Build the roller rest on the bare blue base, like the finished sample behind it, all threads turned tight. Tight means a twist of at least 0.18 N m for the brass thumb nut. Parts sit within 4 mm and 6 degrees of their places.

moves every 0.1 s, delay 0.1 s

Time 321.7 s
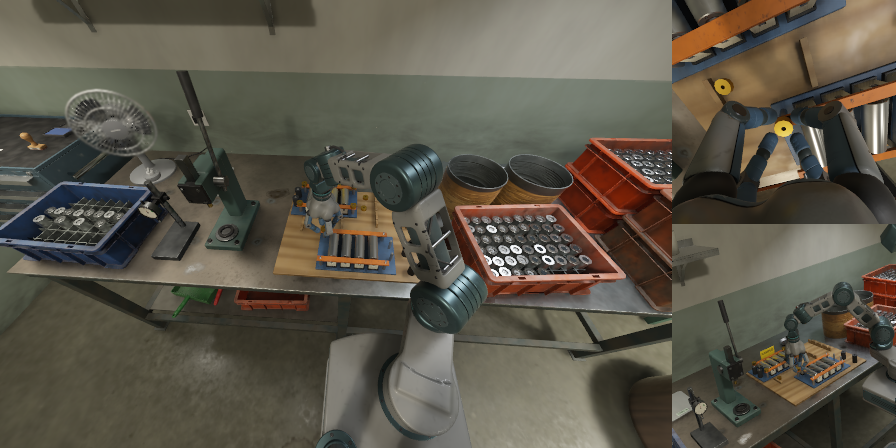C551 R487660378500600500535500406032t500474657i526500657m500526657r474500658e529563328 E504550

R500500500500507500500t500505500m500495500r505500500
R500500500500526500500t500505500i495500500m500495500r505500500
R500500500500547500500t500505500i495500500m500495500r505500500
R500500500500558500500t500500499i495500500m500499500r501500500
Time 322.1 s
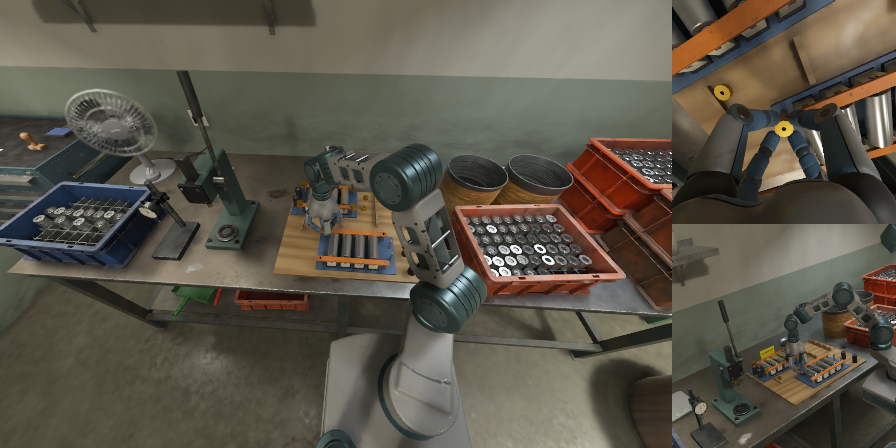C551 R487660378500600500518500402022t500480658i521500657m500521658r479500658e528563328 E504550

R500500500500560500500t500505497i492500496m500492496r509500496e501500500
R500501500500560500500t500511494i484500491m500483491r517500491
R500500500500559500500t500516492i478500486m500477486r524500486
R500500500500559500500
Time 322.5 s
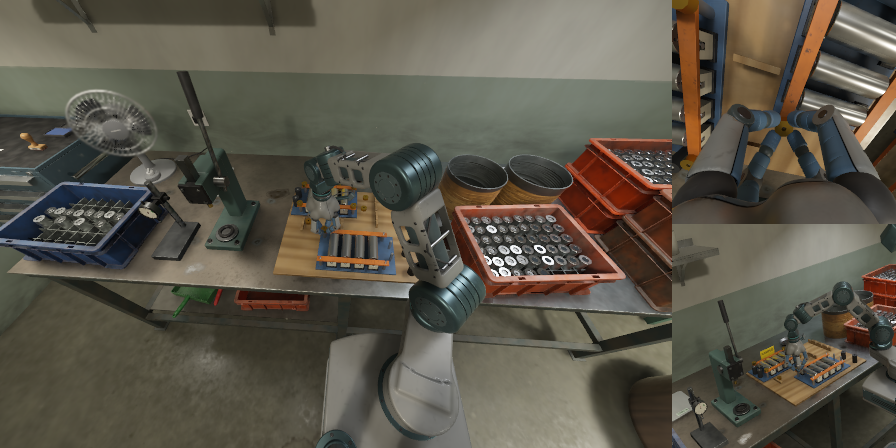C551 R487661378500600500437500422019t500481657i519500657m500519658r480500658e528563328 E504550

R500499500500560500500t500514493i479500488m500478488r522500487
R500499500500560500500
R500499500500560500500
R500499500500560500500
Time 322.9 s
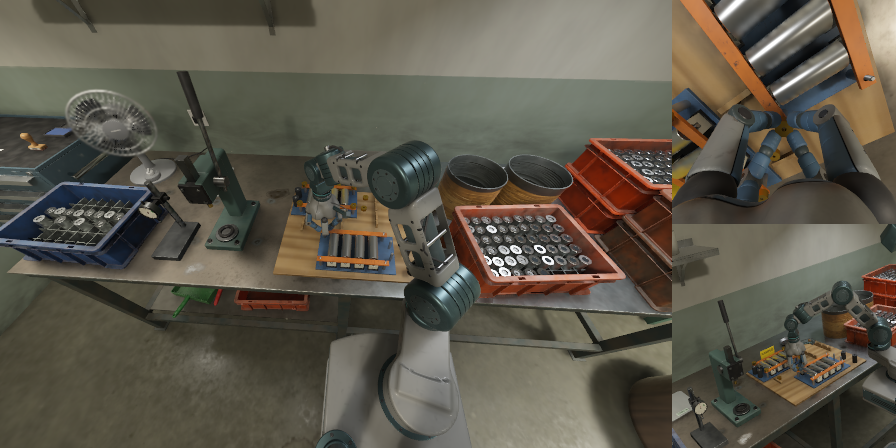C551 R487661378500600500400500498018t500482657i518500657m500519657r481500657e527562328 E504550

R500499500500560500500
R500499500500559500500
R500499500500559500500
R500499500500560500500
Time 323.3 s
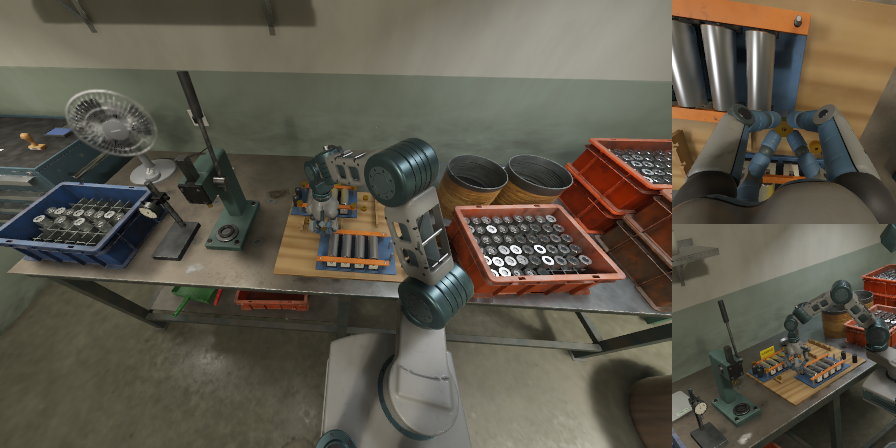C551 R487661378500600500443500582018t500482657i518500657m500519657r481500657e525560328 E504550

R500499500500560500500e500499499
R501499500500560500500
R501499500500559501500
R500499500500559500500
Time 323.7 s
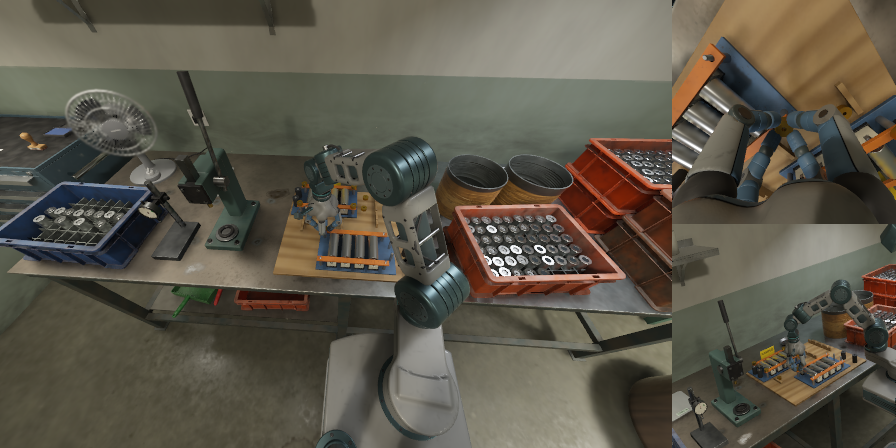C551 R487661378500600500517500599018t500482657i519500657m500519657r481500657e525560328 E504550

R500499500500560500500
R501499500500560500500
R501499500501560500500
R500499500500560500500
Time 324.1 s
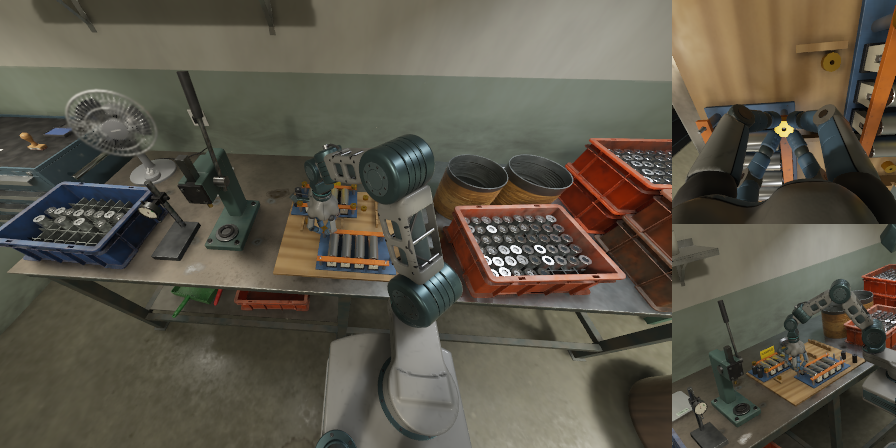C551 R487661378500600500592500540018t500482657i518500657m500519657r481500657e523558327 E504550

R500499500500560500500
R500499500500559500500
R500499500500555500500e498499499
R500499500500535500500
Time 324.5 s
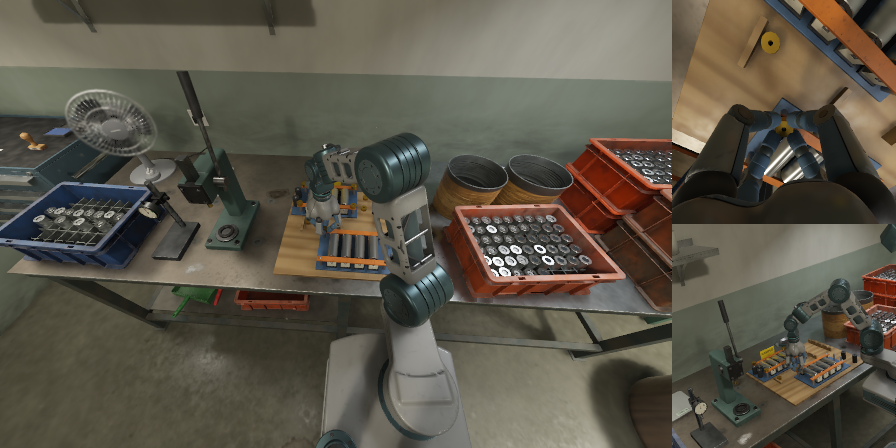C551 R487661378500600500594500465018t500482657i518500657m500519657r481500657e521557326 E504550

R500499500500513500500
hold
hold
hold
